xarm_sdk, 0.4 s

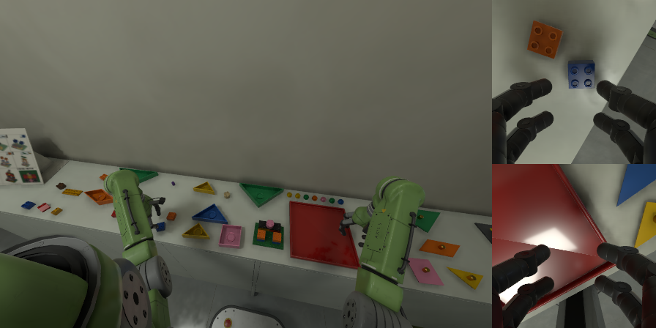R 439 -327 114, 0 0 -100, -53 -85 0, 44, tips 18 -30 146, 18 30 146, -18 29 146, -18 -29 146. L 375 466 59, 1 1 -100, -93 -38 -1, 42, tips 18 29 147, 18 -29 146, -18 -29 147, -18 29 146. Base. Camera 113 16 722, 71 13 -70, 18 -98 0
right.set_servo_cartesian([438.7, -326.7, 114.0, -180.0, 0.3, -31.8])
right.set_gripper_position(296)
right.move_thumb(18.1, -29.9, 146.0)
right.move_index(18.4, 30.0, 146.5)
right.move_middle(-18.4, 29.1, 146.4)
right.move_ring(-18.4, -29.2, 146.2)
left.set_servo_cartesian([375.3, 466.5, 59.2, -179.5, 0.1, -67.7])
left.set_gripper_position(283)
left.move_thumb(18.0, 28.9, 147.0)
left.move_index(18.4, -29.1, 146.4)
left.move_middle(-18.4, -28.8, 146.6)
left.move_ring(-18.4, 28.6, 146.4)
base.move(0.0, 0.0, 0.0)

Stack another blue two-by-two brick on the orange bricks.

right.set_servo_cartesian([438.6, -326.8, 114.0, -180.0, 0.3, -31.8])
right.set_gripper_position(294)
right.move_thumb(18.1, -29.7, 146.0)
right.move_index(18.4, 29.8, 146.5)
right.move_middle(-18.4, 28.6, 146.4)
right.move_ring(-18.4, -29.5, 146.3)
left.set_servo_cartesian([367.6, 463.0, 45.6, -180.1, 0.3, -65.3])
left.set_gripper_position(287)
left.move_thumb(18.0, 29.8, 147.0)
left.move_index(18.4, -29.4, 147.1)
left.move_middle(-18.4, -28.4, 146.7)
left.move_ring(-18.4, 28.2, 146.4)
base.move(0.0, 0.2, 0.0)
